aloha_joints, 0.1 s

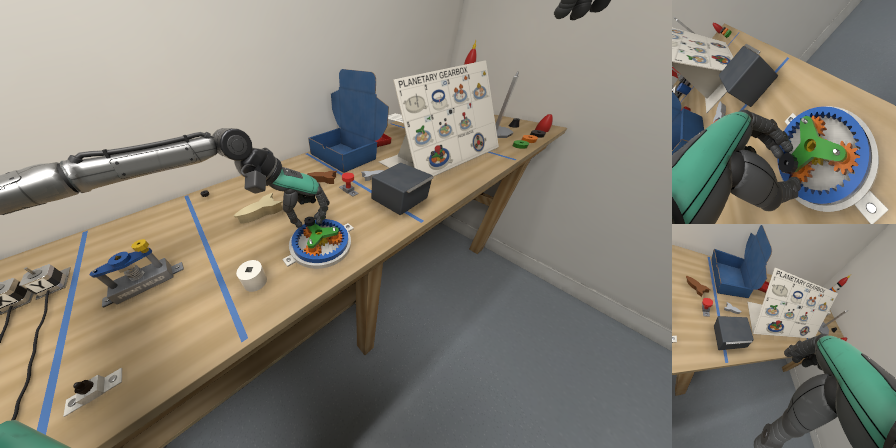R joints 136 41 -71 92 -90 101 -137, 520 -141 387, 0 1 -100, 99 16 1, 96, tips 15 -12 123, 21 106 124, 4 106 125, -13 107 122, -28 104 102. L joints 119 63 -106 101 107 -51 -20, 570 208 53, 0 2 -100, -61 79 2, 31, tips 14 -24 124, 24 -70 125, 6 -70 125, -10 -41 63, -22 -39 56. Torso joints 141. Base. Camera 205 24 384, 72 23 -66, 25 -97 -7
[2.072, 1.103, -1.844, 1.765, 1.859, -0.886, -0.355, 0.33, 0.014, -0.024, 0.124, 0.024, -0.070, 0.125, 0.006, -0.070, 0.125, -0.010, -0.041, 0.063, -0.022, -0.039, 0.056, 2.381, 0.723, -1.244, 1.597, -1.575, 1.757, -2.397, 1.00, 0.015, -0.012, 0.123, 0.021, 0.106, 0.124, 0.004, 0.106, 0.125, -0.013, 0.107, 0.122, -0.028, 0.104, 0.102, 0.141, 0.000, 0.000, 0.000]

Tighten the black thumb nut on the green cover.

[2.162, 1.134, -1.930, 1.925, 1.482, -0.847, 0.305, 0.33, 0.015, -0.024, 0.124, 0.024, -0.070, 0.125, 0.007, -0.070, 0.125, -0.010, -0.041, 0.064, -0.021, -0.038, 0.058, 2.386, 0.722, -1.242, 1.595, -1.574, 1.760, -2.398, 1.00, 0.015, -0.012, 0.123, 0.021, 0.106, 0.124, 0.004, 0.106, 0.125, -0.013, 0.107, 0.122, -0.028, 0.104, 0.102, 0.140, 0.000, 0.000, 0.000]
